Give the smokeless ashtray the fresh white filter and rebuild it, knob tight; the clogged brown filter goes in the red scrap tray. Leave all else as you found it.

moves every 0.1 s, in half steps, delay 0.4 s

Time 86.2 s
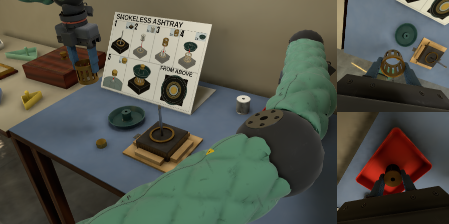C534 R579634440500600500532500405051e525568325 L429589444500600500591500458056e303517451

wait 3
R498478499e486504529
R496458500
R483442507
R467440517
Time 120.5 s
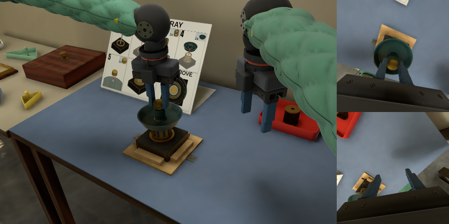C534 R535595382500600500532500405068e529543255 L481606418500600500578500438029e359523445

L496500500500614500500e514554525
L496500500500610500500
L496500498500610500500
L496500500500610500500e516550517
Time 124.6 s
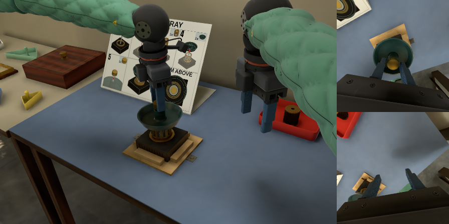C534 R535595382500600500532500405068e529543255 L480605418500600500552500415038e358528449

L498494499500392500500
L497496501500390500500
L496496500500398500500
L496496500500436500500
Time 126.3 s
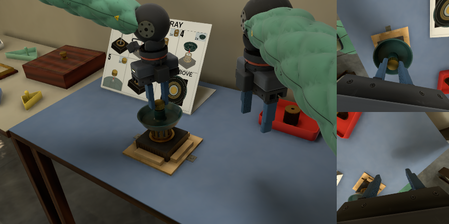C534 R535595382500600500532500405068e530543255 L480605418500600500588500547029e360508432

L496498498500612500500e510562543
L496498498498610499500
L494498499500612500500
L494498499500612500500e511560535
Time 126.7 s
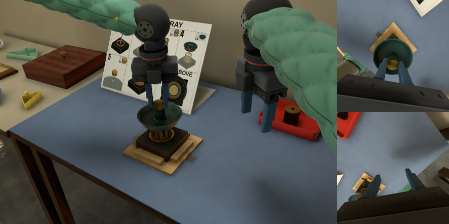C534 R535595382500600500532500405068e529543255 L481605418500600501597501476029e359519442

L494498499499608502500
L494498499499612502500e516556526
L494498499499610502500
L493498501500610500500
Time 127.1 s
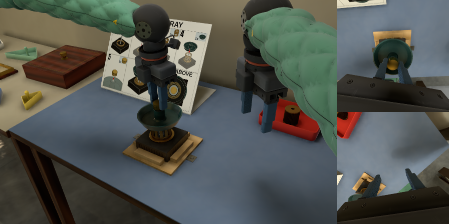C534 R535595382500600500532500405068e529543255 L481605418500600500547500412029e358529449

L495498502500608500500e514550521
L495498502500610500500
L495498502502610501500
L495498502502612501500e518548514
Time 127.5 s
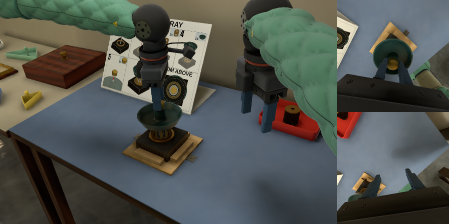C534 R535595382500600500532500405068e529543255 L481605418500600500466500406029e359539455

L495498502502612501500
L495498502502612501500e518542509
L496498503500610500500
L496498503500610500500e516540508
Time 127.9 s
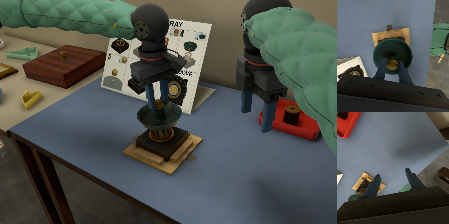C534 R535595382500600500532500405068e529543255 L480605418500600500408500462029e360547459

L496498503500612500500
L496498503500610500500
L496498503500612500500e515538505
L496498503500600500500
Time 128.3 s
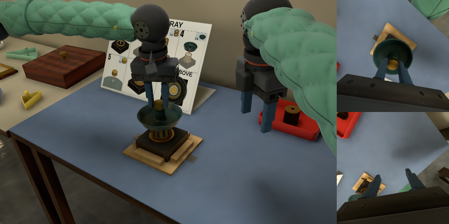C534 R535595382500600500532500405068e529543255 L480606418500600500410500543029e361554461

L497498501500564500500
hold
L497498501
hold
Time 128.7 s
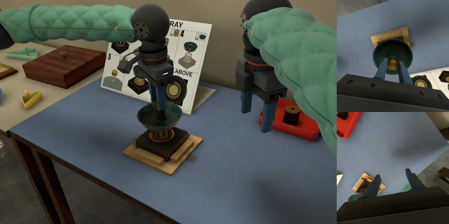C534 R535595382500600500532500405068e529543255 L480606418500600500469500595029e362561463

L497498501501500498510
L497498501501500498509
hold
hold
L496496498500492500500
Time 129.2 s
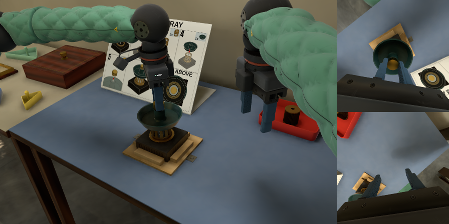C534 R535595382500600500532500405068e529543255 L480606418500600500479500598029e362562463

L496496498500454500500
L498496499500412500500e506482492
L497496501500396500500
L496496500500394500500
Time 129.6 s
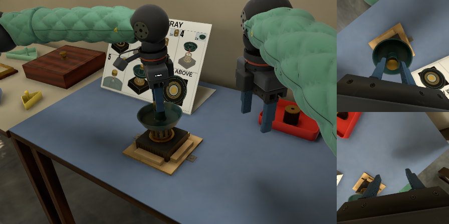C534 R535595382500600500532500405068e530543255 L480606418500600500478500598039e362562463

L496496498500394500500e505478489
L497498501500392500500
L498496499500392500500
L498496499498392499500e505476489
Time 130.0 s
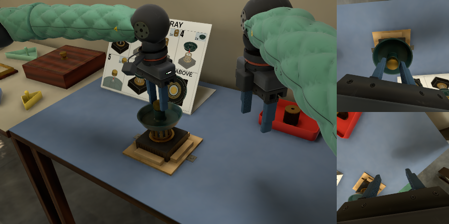C534 R535595382500600500532500405068e530543255 L480606418500600500423500564038e361556461

L497496501501390498500
L496496500501390498500
L496498498500394500500e508474484
L498498499500392500500
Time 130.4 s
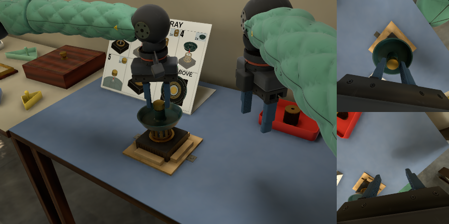C534 R535595382500600500532500405068e530543255 L480606418499600500401499487038e360549459

L498496499501390498500
L496496500498392499500e507470481
L496496500498392499500
L498496499500390500500
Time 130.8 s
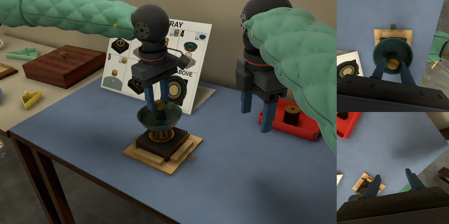C534 R535595382500600500532500405068e530543255 L480606418499600500444500417038e359541456

L498496499500390500500e514466473
L498496499500390500500
L496496500500392500500
L496496500500392500500e514462467
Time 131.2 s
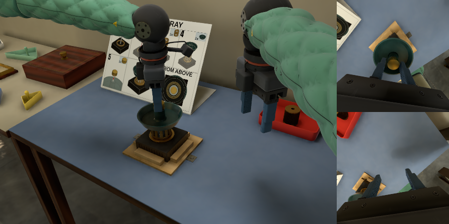C534 R535595382500600500532500405068e530543255 L480606418500600499523500403038e359532451

L497496501500390500500
L498496499502392501500
L498496499500392500500
L497496501500400500500e520464456
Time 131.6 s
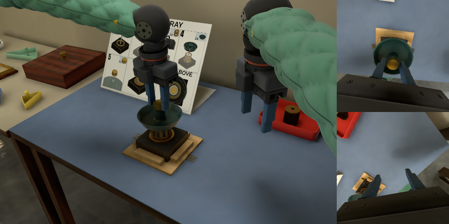C534 R535595382500600500532500405068e530543255 L480606418500600499588500452038e359521444

L496496500500438500500
L496496498501480498500
hold
L497498501500500500462
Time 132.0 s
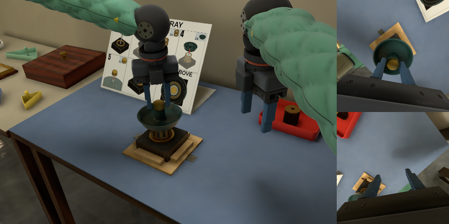C534 R535595382500600500532500405068e530543255 L480606418500600500595500532038e360511434

hold
hold
hold
L496496498500508500500
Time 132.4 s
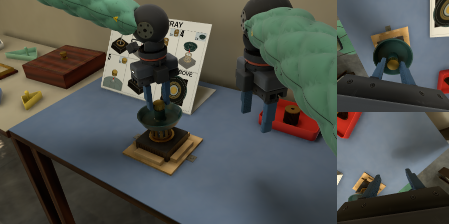C534 R535595382500600500532500405068e529543255 L480606418500600500587500549038e360509433

L496498498500546500500
L496498498500588500500
L496498498500606500500
L496498498500608500500
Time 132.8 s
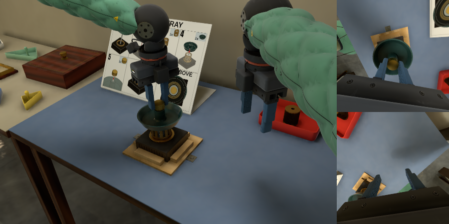C534 R535595382500600500532500405068e530543255 L480606419500600500588500548029e360509433

L496498498500610500500e511560541
L495498497499612502500
L495498497499608502500
L494498499499612502500e513558531
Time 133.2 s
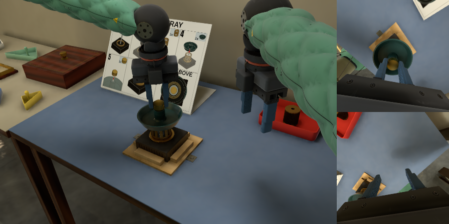C534 R535595382500600500532500405068e529543255 L481606419500600501599500487029e359520443

L494498499499612502500
L494498499500610500500
L494498499500608500500
L493498501502610501500e517550520
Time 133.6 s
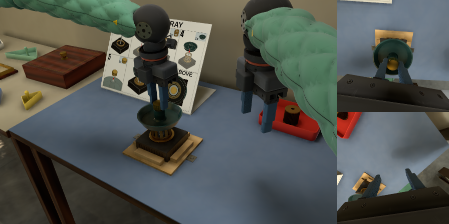C534 R535595382500600500532500405068e529543255 L481606418500600500556500417029e359530450

L493498501502612501500
L495498502502612501500
L495498502502612501500e518546514
L495498502502610501500
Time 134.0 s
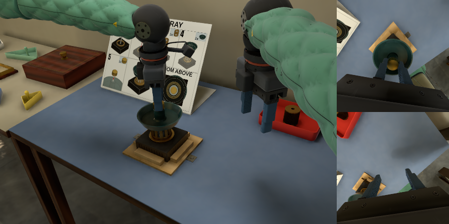C534 R535595382500600500532500405068e529543255 L481606418500600500477500403029e359540455

L495498502500610500500
L496498503500610500500e515542510
L496498503502612501500
L496498503502610501500
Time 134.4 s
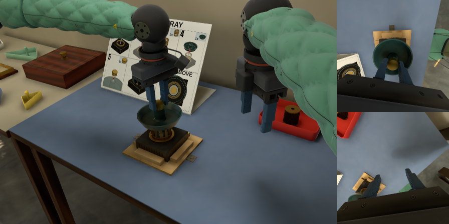C534 R535595382500600500532500405068e529543255 L480606418500600500412500453029e360548459

L496498503500612500500e514540507
L496498503500608500500
L496498503500608500500
L496498503500602500500e513534505
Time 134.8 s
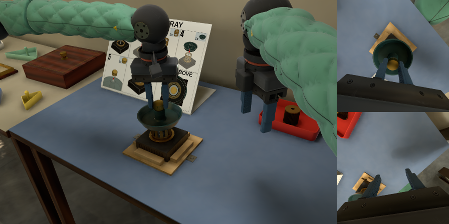C534 R535595382500600500532500405068e530543255 L480606418500600500406500534029e361556461

L497498501500562500500
L497498501500522500500
hold
hold
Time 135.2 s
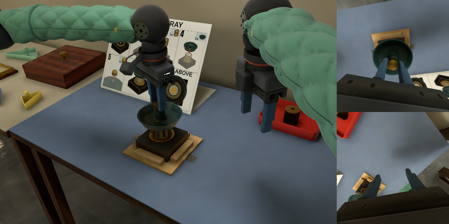C534 R535595382500600500532500405068e529543255 L480606418500600500461500592029e362561463

L497498501500500500510
L497498501500500500509
hold
hold
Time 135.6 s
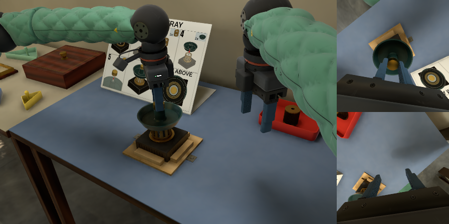C534 R535595382500600500532500405068e529543255 L480606418500600500479500598029e362562463

L498496499500492500500
L498496499500454500500
L496496498501412498500
L496496500501394498500e505476491
L497496501500390500500
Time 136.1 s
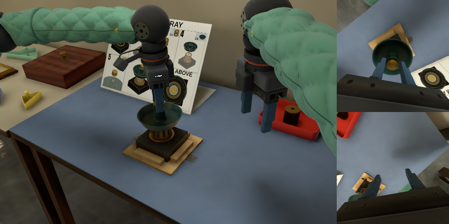C534 R535595382500600500532500405068e530543255 L480606418500600500478500598038e362562463

L498496499498390499500
L496498498498388499500e505480491
L497496501500390500500
L497496501500390500500
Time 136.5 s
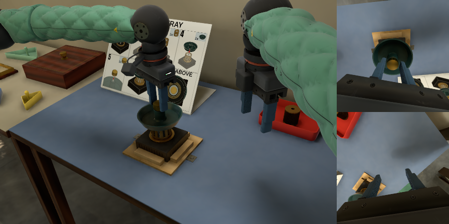C534 R535595382500600500532500405068e530543255 L480606419500600500424500565038e361556461

L496498498500392500500e506476488
L496496498500392500500
L498496499501392498500
L498496499501392498500e506472483
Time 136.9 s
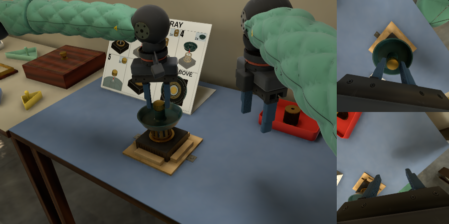C534 R535595382500600500532500405068e530543255 L480606418500600500401500486038e360550460

L496496500500390500500
L496496500500392500500e508468479
L497496501500390500500
L498496499500392500500
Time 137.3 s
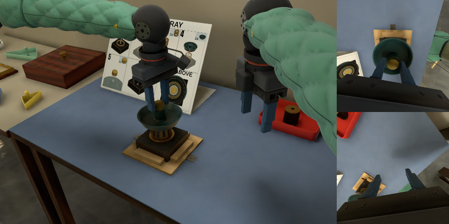C534 R535595382500600500532500405068e530543255 L480606418500600500444500417038e359542456

L498498499501390498500e510466476
L497496501501390498500
L496496498500390500500e513462471
L496496498500390500500
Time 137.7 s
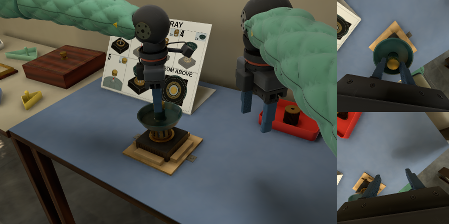C534 R535595382500600500532500405068e529543255 L480606418499600500523500403038e359533452

L497496501500390500500e515462465
L497496501500392500500
L498496499500390500500
L496496498501394498500e520462456
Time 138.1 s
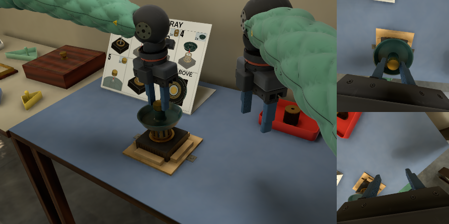C534 R535595382500600500532500405068e530543255 L480606418500600500588500452038e359522445

L496496500501392498500
L497496501500400500500
L497496501500438500500
L497496501500480500500
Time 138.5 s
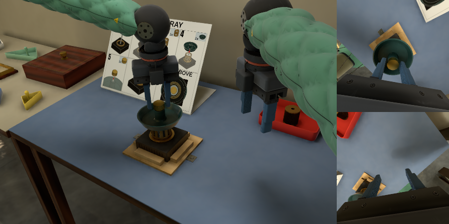C534 R535595382500600500532500405068e530543255 L480606418500600500594500533038e360511435

hold
L496498500500500500462
L496498498
hold
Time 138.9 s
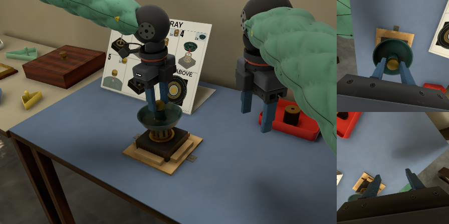C534 R535595382500600500532500405068e530543255 L480606418500600500560500580038e361505428

hold
L498498499500508500500
L498498499500546500500
L498498499500588500500e506550546
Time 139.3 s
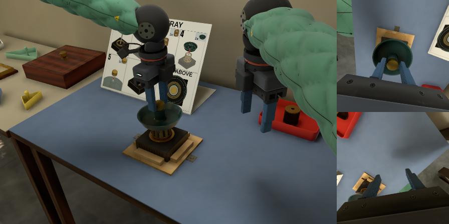C534 R535595382500600500532500405068e530543255 L480606418500600500560500580029e361505428

L498498499498608499500
L496498498498610499500
L496498498498610499500
L496498498500612500500e509562545
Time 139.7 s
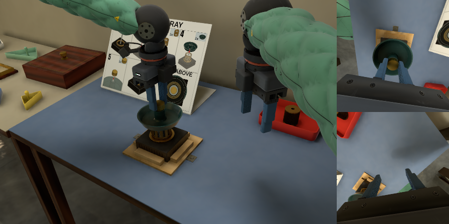C534 R535595382500600500532500405068e530543255 L480606419499600501577500563029e360509433

L495498497500610500500
L495498497500610500500
L495498497499612502500e513562536
L495498497499610502500
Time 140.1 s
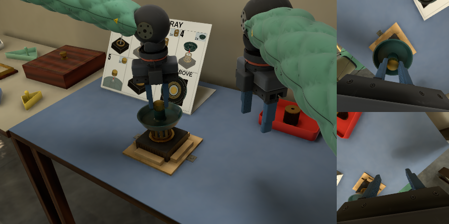C534 R535595382500600500532500405068e530543255 L481606419500600500599500485029e359521443

L494498499499610502500e513556527
L494498499499610502500
L493498501499610502500
L493498501500612500500e513554522
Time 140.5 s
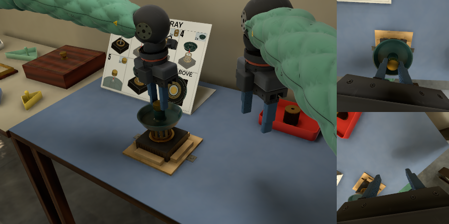C534 R535595382500600500532500405068e530543255 L481606418500600501556500417029e359531451

L493498501500610500500
L493498501500608500500
L495500502499608502500e516544513
L495500502501610503500
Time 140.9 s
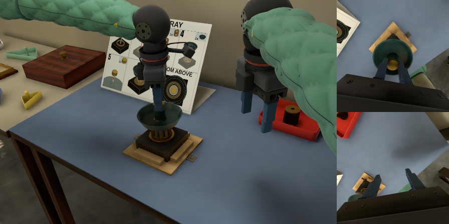C534 R535595382500600500532500405068e529543255 L481606418500600500475500403029e359541456

L495500502502610501500
L496500503500610500500e517544511
L496498503499610502500
L496498504500610500500
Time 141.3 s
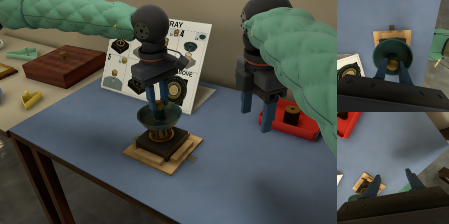C534 R535595382500600500532500405068e529543255 L480606418500600500412500452029e360548459

L496498504500610500500e514540507
L496498503502608501500
L496498503501610498500
L496498503500604500500e513534505
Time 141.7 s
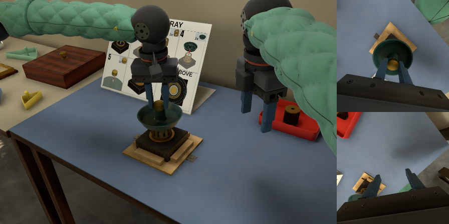C534 R535595382500600500532500405068e530543255 L480606418500600500406500534029e361556462

L497498501500562500500
L497498501500524500500
hold
hold
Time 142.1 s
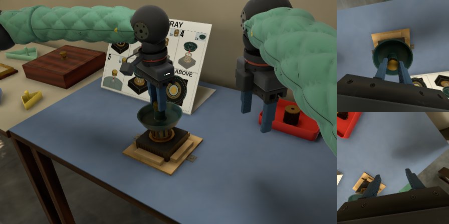C534 R535595382500600500532500405068e530543255 L480606418500600500460500592029e362562463

L497498501500500500510
hold
hold
hold
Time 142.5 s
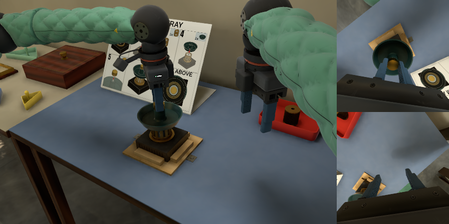C534 R535595382500600500532500405068e530543255 L480606418500600500478500598029e362563463

L498496499501494498500
L498496499501454498500
L496496500500412500500e504482493
L496496500500396500500
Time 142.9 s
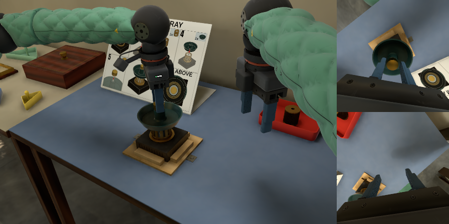C534 R535595382500600500532500405068e530543255 L480606418500600500478500598039e362563463

L498496499500392500500
L498498499498390499500
L497496501500390500500e505476489
L496496500500392500500
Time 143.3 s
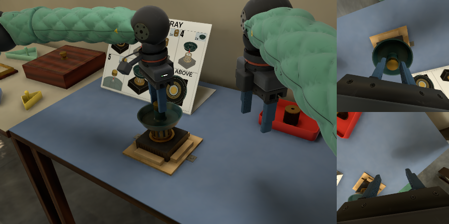C534 R535595382500600500532500405068e530543255 L480606418500600500438500579039e361558462

L496496498501390498500
L496498498501390498500e506474488
L498496499500390500500
L498496499498392499500
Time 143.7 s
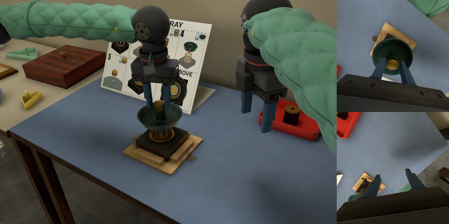C534 R535595382500600500532500405068e530543255 L480606419499600500400499508039e361552460

L498496499500392500500e506472483
L496496500500392500500
L498494499501392498500
L497496501500392500500e510468480
